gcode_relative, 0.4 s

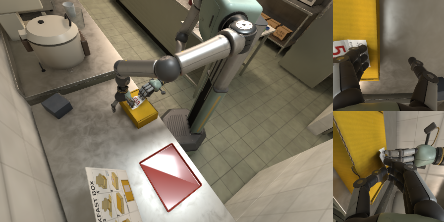R 466 136 926, 81 47 -35, 30 17 94, 0, tips 0 -12 143, 23 -2 145, 0 3 145, -23 1 145. L 592 204 899, 7 5 -100, 87 49 9, 97, tips 0 58 145, 23 -56 146, 0 -57 146, -23 -56 146. Base. Camera 527 842 1780, -20 -55 -81, -98 13 15

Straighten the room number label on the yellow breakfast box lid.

T1 G91 G1 X2.6 Y0.9 Z-0.2
T1 M100 (thumb) 0.0 -0.5 1.2
T1 M100 (index) 0.0 -0.2 0.9
T2 G91 G1 X0.4 Y-0.3 Z-1.4 A-0.1 B-0.1 C0.4 S95.4
T2 M100 (middle) 0.0 0.9 -0.5
